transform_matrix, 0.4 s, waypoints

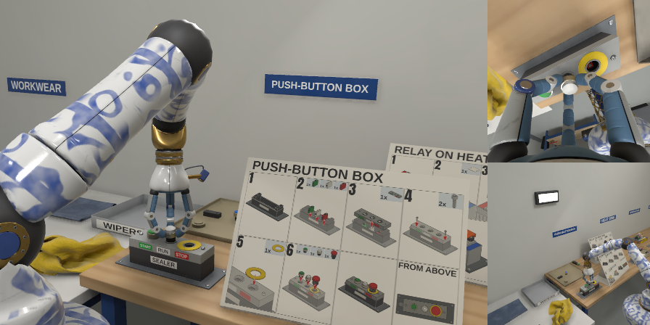R 551 28 90, -11 -6 -99, -89 -43 13, 24, tips 0 -19 146, 17 10 146, -18 10 146. Base. Camera -289 -388 468, 93 28 -23, 29 -96 3
matrix: 0.434 -0.894 -0.112 0.551 -0.901 -0.430 -0.057 0.028 0.003 0.126 -0.992 0.090; gripper: 0.024; thumb: 0.000 -0.019 0.146; index: 0.017 0.010 0.146; middle: -0.018 0.010 0.146
base: 0.000 0.000 0.000

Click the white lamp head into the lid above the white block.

matrix: 0.434 -0.894 -0.112 0.551 -0.901 -0.430 -0.058 0.029 0.004 0.126 -0.992 0.083; gripper: 0.009; thumb: 0.000 -0.010 0.142; index: 0.004 0.003 0.140; middle: -0.005 0.002 0.140
base: -0.001 0.000 0.000
